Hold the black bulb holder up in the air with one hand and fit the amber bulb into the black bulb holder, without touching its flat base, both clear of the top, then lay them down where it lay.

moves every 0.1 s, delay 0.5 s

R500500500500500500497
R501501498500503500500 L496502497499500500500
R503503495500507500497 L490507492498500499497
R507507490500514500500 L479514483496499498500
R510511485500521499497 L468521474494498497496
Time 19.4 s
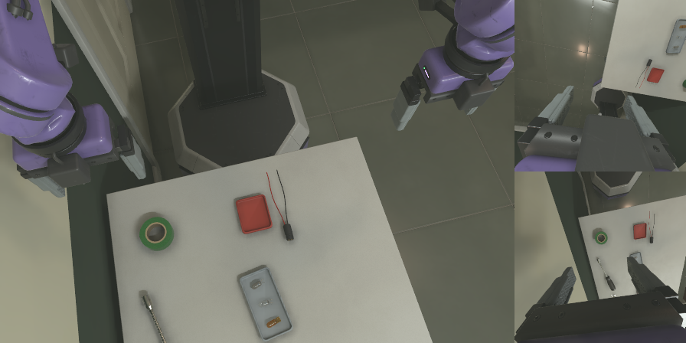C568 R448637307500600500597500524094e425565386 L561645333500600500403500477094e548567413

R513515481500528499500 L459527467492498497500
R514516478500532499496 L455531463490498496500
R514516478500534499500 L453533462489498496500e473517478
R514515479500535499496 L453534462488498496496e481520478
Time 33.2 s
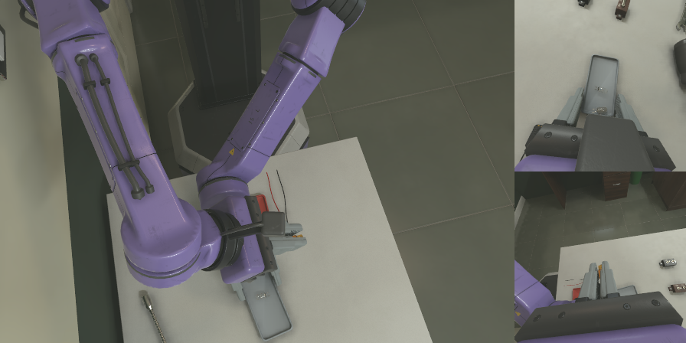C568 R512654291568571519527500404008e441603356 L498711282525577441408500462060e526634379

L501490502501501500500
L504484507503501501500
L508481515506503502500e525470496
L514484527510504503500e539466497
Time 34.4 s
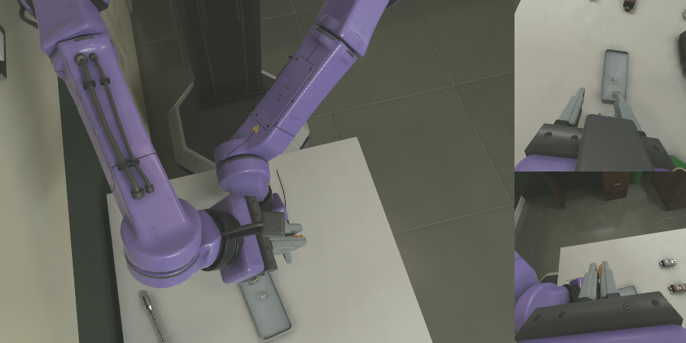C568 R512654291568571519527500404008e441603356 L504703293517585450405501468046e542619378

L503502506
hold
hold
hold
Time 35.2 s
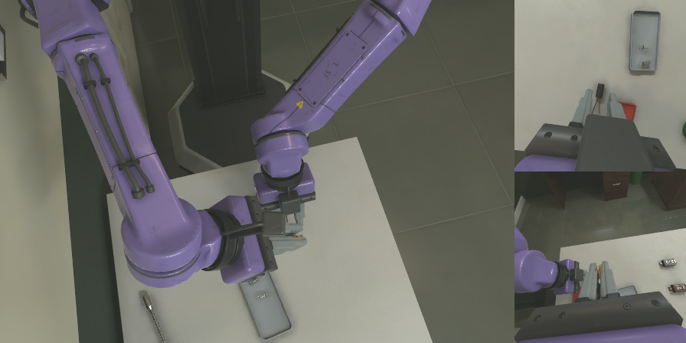C568 R512654291568571519527500404008e441603356 L512705310508594466403500477030e558613381

L500515501
L500514501
L499510501
L500506500
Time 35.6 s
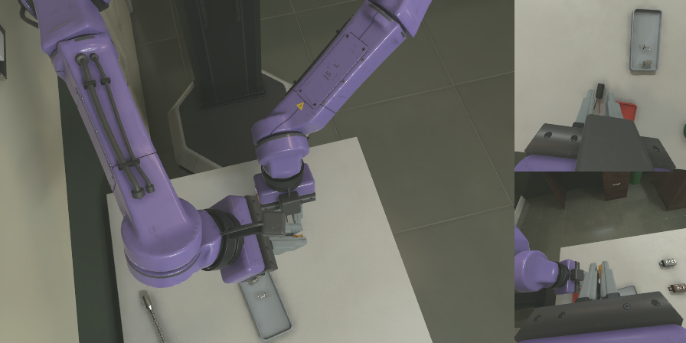C568 R512654291568571519527500404008e441603356 L512706310508594467403500477023e558613381

L500504500
L500502500
hold
L500500500500500500477
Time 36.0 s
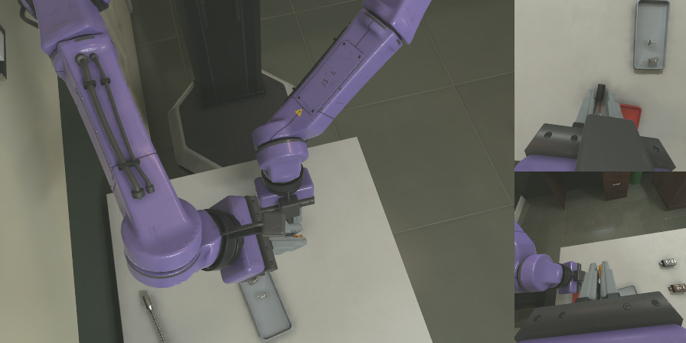C568 R512654291568571519527500404008e441603356 L512711310508594467403500478023e557616381

hold
hold
hold
hold
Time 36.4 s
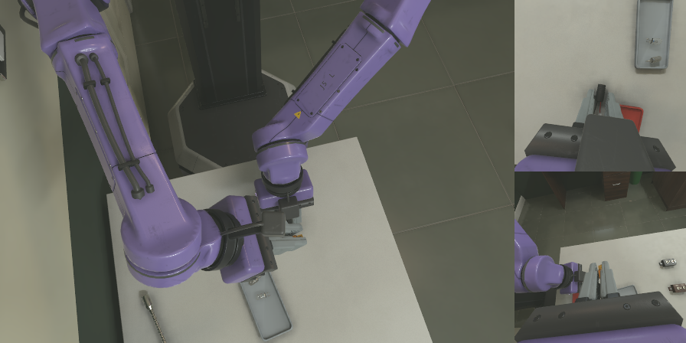C568 R512654291568571519527500404008e441603356 L511712310508594466403500478023e557617380

hold
R500501501 L500498500
R500502501 L500495500
R500506501 L500488501500501499500
R499509502500499500500 L501482503500502498500e504490503
R499516504500497500500 L502476505499505495500e505484505
R498521507500495500500 L503472508499508492500e504480506
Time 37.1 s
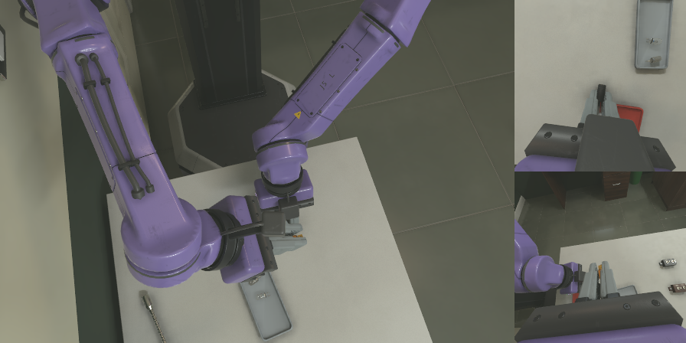C568 R512654291568571519527500404008e441603356 L511712310508594467403500478014e557617380

R498526511500492500500 L504470512498512489500e503474508
R497529515500489500500 L505470516498515486500e503473509
R496530519500486500500 L506474519497517485500
R496531521500485500500 L506479520497518484500
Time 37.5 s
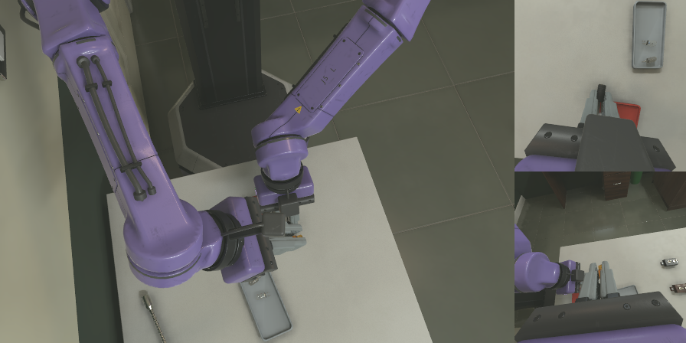C568 R512656291568571520527500404008e441603356 L512708310508594466402501479014e557614381

R496531523500484500500 L506486521497519483500
R497531524500483500500 L506491521497519483500
R497531525500482500500 L505496521497519483500
R498531525500482500500 L505498520497518483500e496488505
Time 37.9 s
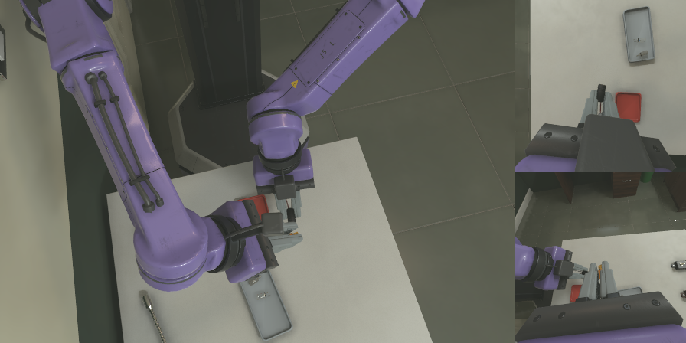C568 R511665295566571526537500407008e441606355 L513698314515591462401514493014e559607383

R499528525500483500500 L505498517497518483500
R500525524500483500500 L505498514497518484500
R500520523500484500500 L503498510497518484500
R501516520500486500500 L502498507497518485500
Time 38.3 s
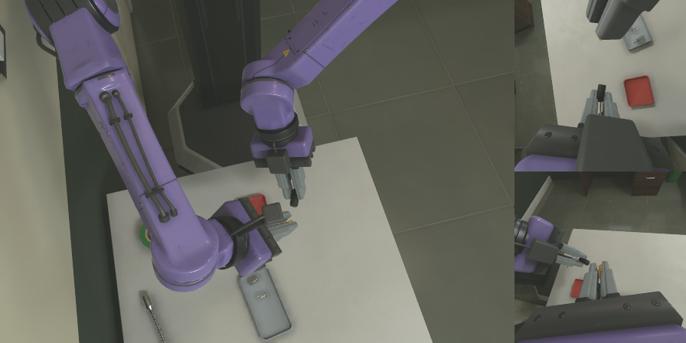C568 R510676303560571538554500416008e442611354 L515693321523586454406532514014e559599387

R501510516500488500500 L501499503497516486500
R501506513500491500500 L500499501498513488500
R501503509500494500500 L500499500498509492500
L500499500499506495500
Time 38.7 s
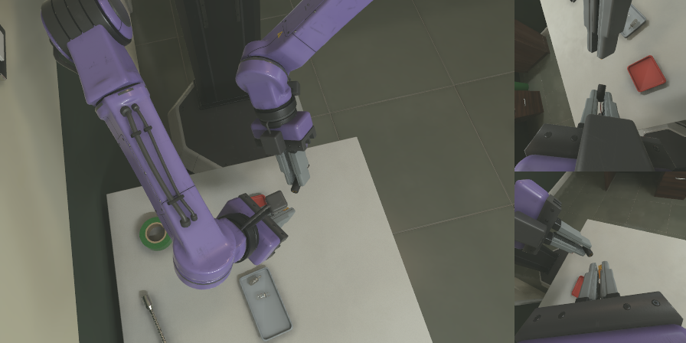C568 R510685311551571549570500429008e444617354 L517692327528579445420550532014e557595388

R500500502500498500500
hold
hold
hold
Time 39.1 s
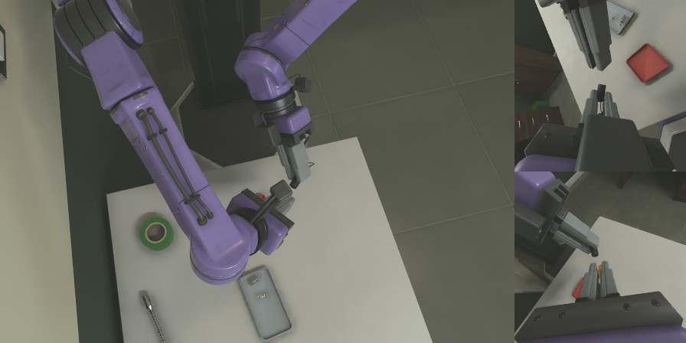C568 R510689317543571556579500439008e447621354 L517692328529572438435563543014e554593389

hold
hold
hold
hold
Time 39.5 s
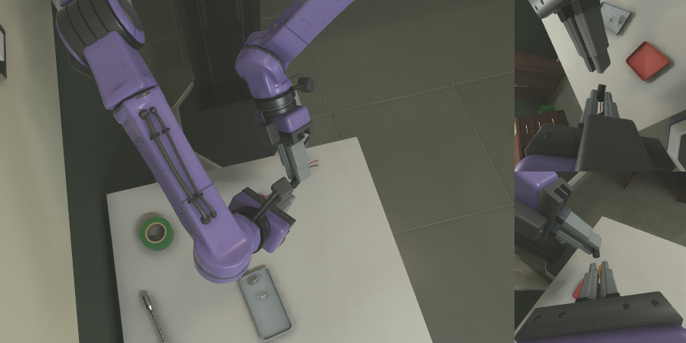C568 R510689317542571557580500441008e447621354 L517692328529571436439565545014e553592389

R500495501 L500495500e504499501
R500489501 L500490500e505496503
R500481500 L500481500e506491507
R500476500 L500476500e506487510
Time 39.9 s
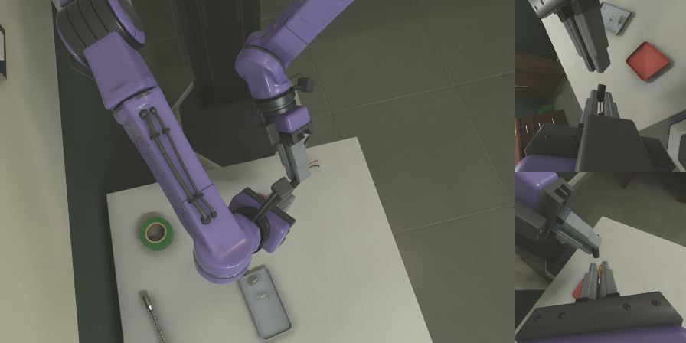C568 R510689317542571557580500441008e447621354 L517692328529571436439565545014e553592389

R500477500 L500476500e505488510
R500481500 L500481500
R500488500 L500489500
L500495500
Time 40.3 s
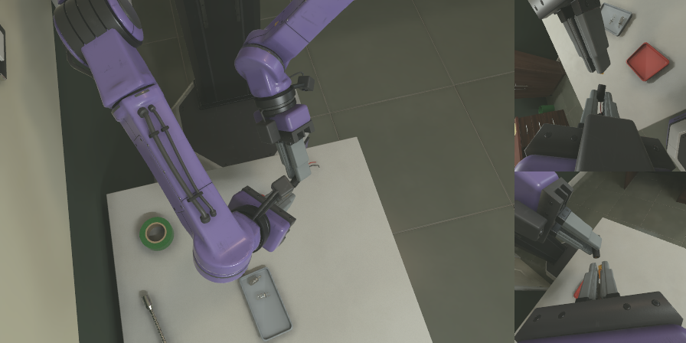C568 R510687317542571557580500441008e447620354 L517690328529571436439565545014e554592389

hold
hold
R500500501
hold
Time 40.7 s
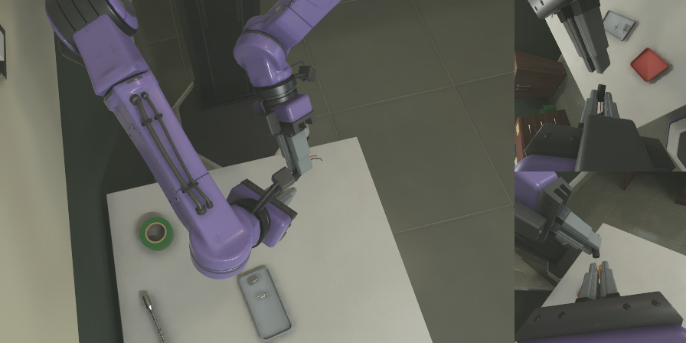C568 R510680317542571557580500441008e446615355 L517682328529571436439565545014e556588392

R500501503
R501501505500500501500
R502502507
R503502509e506491504
R503502509e505491504
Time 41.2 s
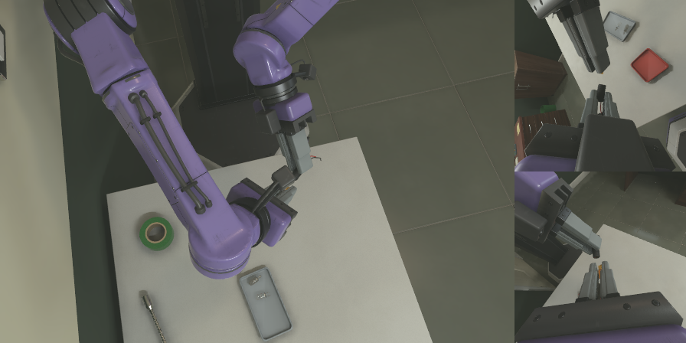C568 R510679318542571557580500441008e446614355 L517682328529571436439565545014e557587393

R504501508
R504501507
R505501507501499500500
R505500507
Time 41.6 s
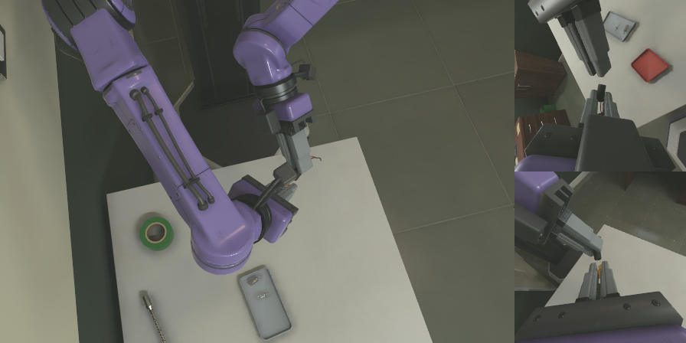C568 R511680319542571557580500441008e446613355 L517682328529571436439565545014e557587393

R506500508
R507500509501499499500
R507499510
R508500510502499499500
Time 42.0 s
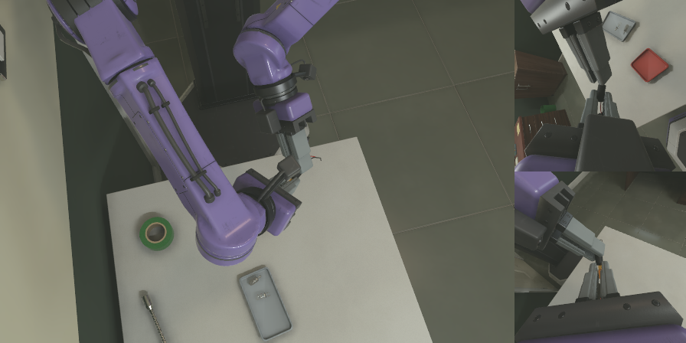C568 R512680322541571557581501441008e448610357 L517682328529571436439565545014e557587393

R507500509
R504500506
R502500503
R500500500501501499500
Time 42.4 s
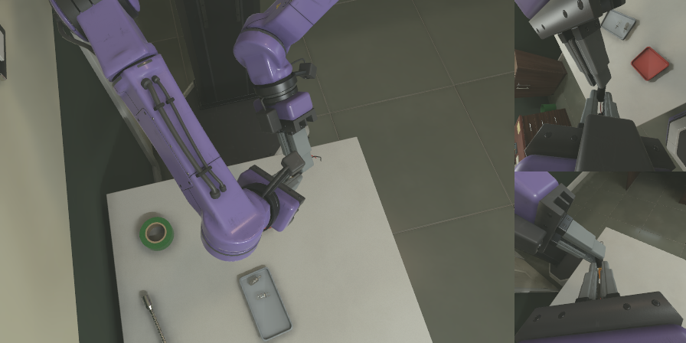C568 R513680324541571557581501441008e448609357 L517682329530572437439565545014e556587393

R498500497
R497500496500501500500
R497500496
hold
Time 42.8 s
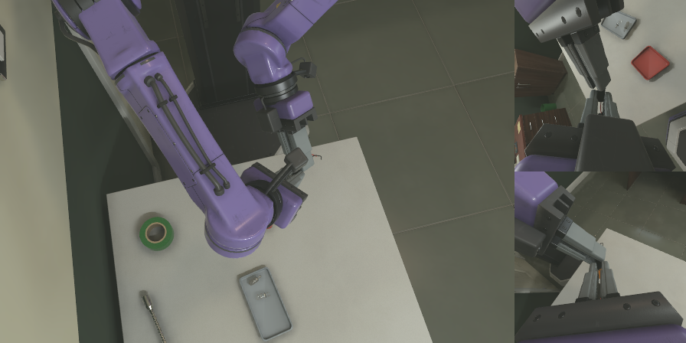C568 R514680325540571558581501442008e449609357 L517682329530572437439565545014e556587393

hold
hold
R499500499499500500521
hold
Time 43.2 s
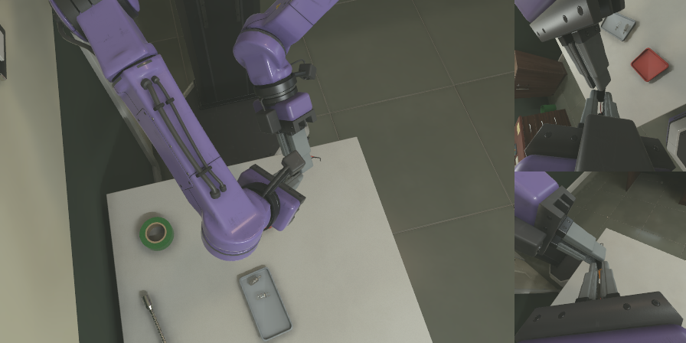C568 R513680324541571558581501441008e448609357 L517682328529571436439565545014e556587393

hold
hold
R499499499
R497498496
R495495492500501500500 L500500500500499501500
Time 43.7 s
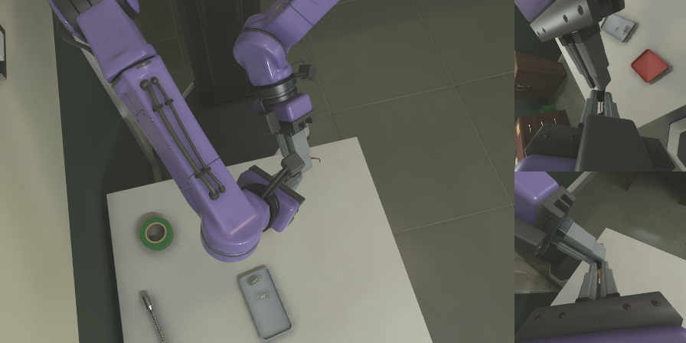C568 R513680323541571558581501441013e448610357 L517682328529571436439565545014e557587393

R493491487500503501500 L499500499500497502500
R493487481499506501500 L498501498501494505500
R494484475499511502500 L496503496502490509500
R496482471498515502519 L495505494503486513500
R497480467498520503500 L493507491503482516500
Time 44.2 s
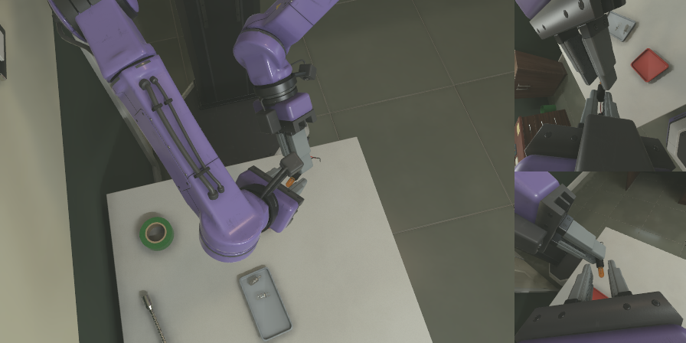C568 R512680323541571557581501441029e448609357 L517682328529571436439565545014e557587393

R499477464497523502520 L492510489504480518500e501514491
R499476462498524502500 L492513487504478519500e501517489
R498475462498524501500 L492517487504478519500e502520489
R498473461499525500500 L493520486504478519500e502522489
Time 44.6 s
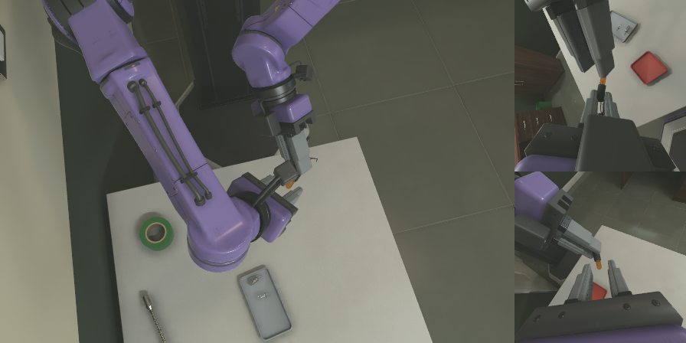C568 R510676317544572554577501436029e446610356 L516682328529573438433562542014e556588392

R497473462499524500500 L494523485504478520500e503523489
R496474464499522499500 L495525485503478520500e504525489
R497477469499519499500 L496528484503478519500e504527489
R497483477500514499500 L497530484503479518500
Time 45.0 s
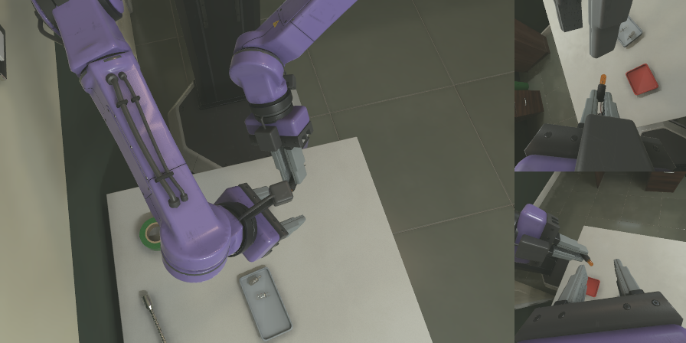C568 R509669305553575540559501419049e444607356 L514685324527581448415545527014e556592390

R498488485500510499500 L498530485503482516500
R499494492 L499529486502486513500
R499497496 L500525489501491509500
L500520491
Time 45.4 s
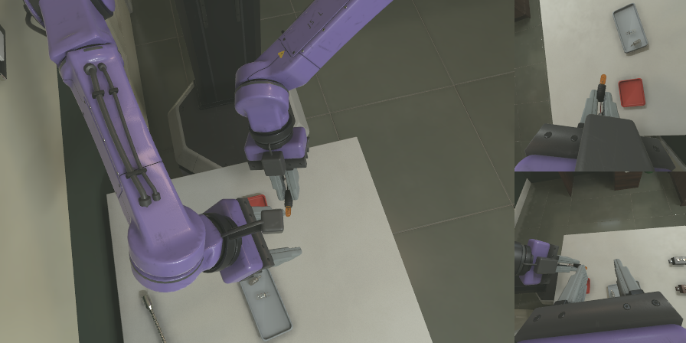C568 R508660292562575523534501406049e442605356 L512693319519589459403523504014e557599386

L501516493500498502500
L501513494
L501511495
L501508496e500510498
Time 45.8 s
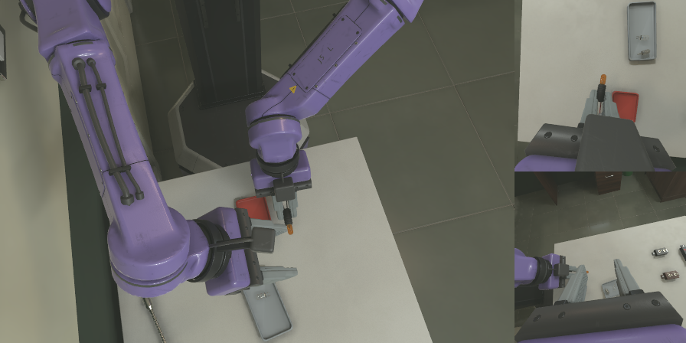C568 R508655286565574514521500402049e441605356 L511703314510593466402504482014e557609382

L501506498
hold
hold
L500500500
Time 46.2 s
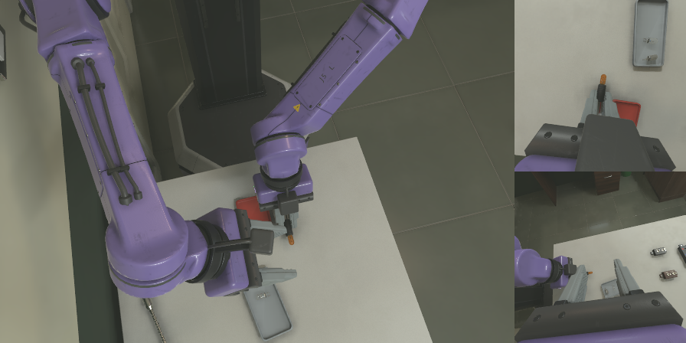C568 R507655285566574514520500402049e441605356 L511709311508594467403500477014e556614381

hold
hold
L500500500500500500510
hold
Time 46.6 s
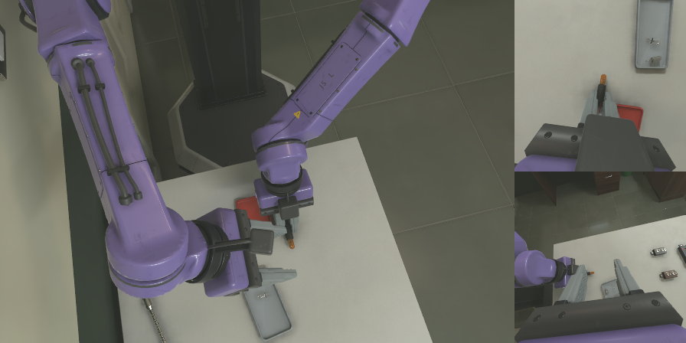C568 R508655285566574514520500402049e441605356 L512712310508594467403500478014e556616380

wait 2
L500498500
L500494502
L499487504
L498479508
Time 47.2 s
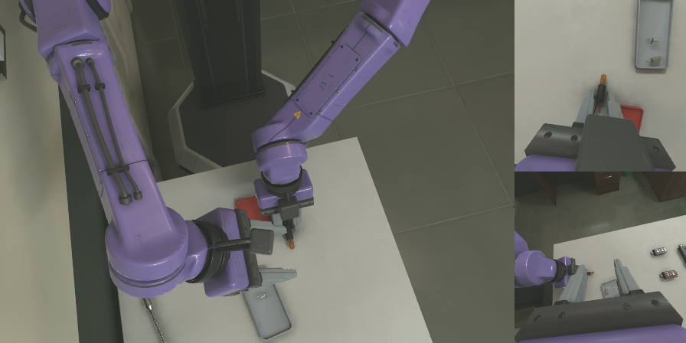C568 R508655285566574514520500402049e441605356 L512712310508594467403500477024e556616380

L497471513500500500505
L496466519e509473510
L495463524500500500521e510471512
L494463526e510471513
L494467524e508473513
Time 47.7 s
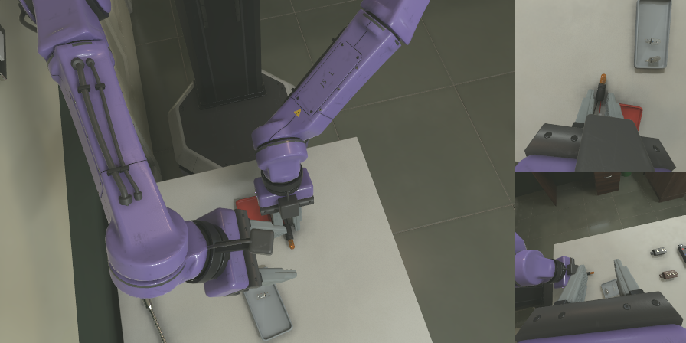C568 R508655285566574514520500402049e441605356 L511710310508594467403500477024e557615381

L496475519
L497484512
L498491506
hold
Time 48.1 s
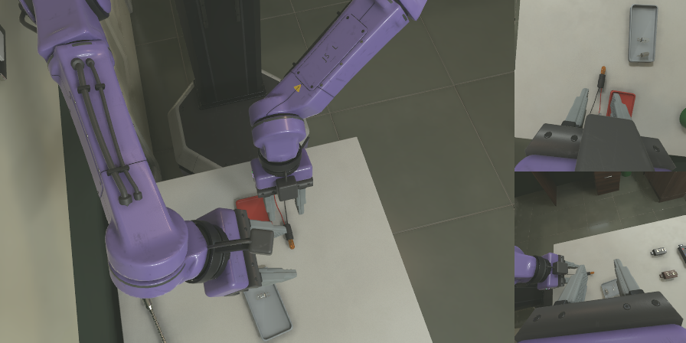C568 R507655285566574514520500402049e441605356 L510700316508594466403500478050e559606384

L500499501
hold
hold
hold
